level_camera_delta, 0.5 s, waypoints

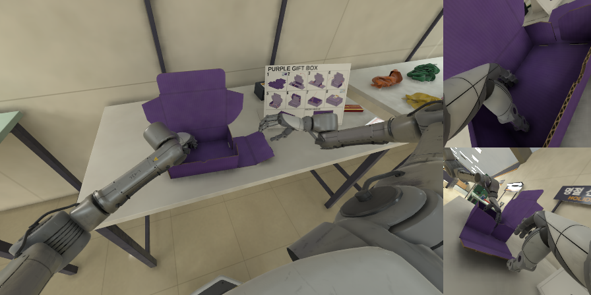R 203 514 580, -66 74 12, -73 -67 13, 64, tips 12 11 134, 25 91 136, 7 91 135, -12 91 131. L -146 570 507, 0 100 3, -31 2 -95, 97, tips 9 6 134, 25 -107 135, 6 -107 135, -12 -108 132. Base. Head -27 46. Camera 1387, 0 72 70, 100 0 0

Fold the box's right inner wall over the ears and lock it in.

R492531496500504504487t501507500i500494500m500495500r500492500 L499516499499500499485t502488502i500500500m501495501r500500500 E501500
